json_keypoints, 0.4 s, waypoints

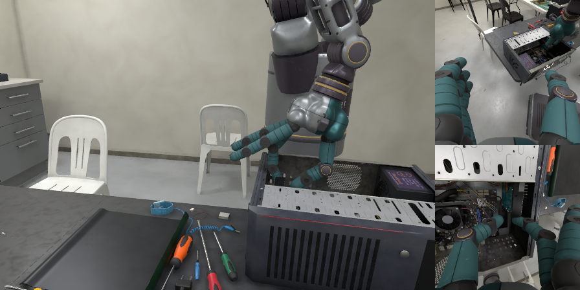R 351 -489 150, -16 -30 -94, -71 -63 32, 22, tips 0 -26 232, 37 155 215, 0 24 234, -37 165 206. L 621 -3 386, 20 -82 -54, -97 -23 -1, 202, tips 0 120 232, 37 -117 234, 0 -117 234, -37 -117 234. Camera 852 -1088 489, -77 56 -31, 58 81 2
{"right": {"points": [370.6, -452.5, 262.4, 366.1, -475.5, 142.8, 336.5, -501.8, 156.4], "thumb": [0.0, -26.1, 231.6], "index": [36.8, 155.1, 214.6], "middle": [0.0, 24.1, 234.2], "ring": [-36.8, 164.7, 206.0]}, "left": {"points": [597.8, 95.3, 450.5, 513.5, -28.6, 385.5, 729.3, 22.2, 386.8], "thumb": [0.0, 119.6, 231.8], "index": [36.8, -116.9, 234.5], "middle": [0.0, -116.9, 234.5], "ring": [-36.8, -116.9, 234.5]}}

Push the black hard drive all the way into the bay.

{"right": {"points": [378.0, -460.7, 262.8, 373.9, -483.6, 143.2, 344.0, -510.2, 156.8], "thumb": [0.0, -26.5, 231.7], "index": [36.9, 165.2, 206.2], "middle": [0.0, 24.1, 235.2], "ring": [-36.9, 164.6, 206.1]}, "left": {"points": [597.5, 95.2, 450.5, 513.3, -28.7, 385.4, 729.1, 22.2, 387.0]}}
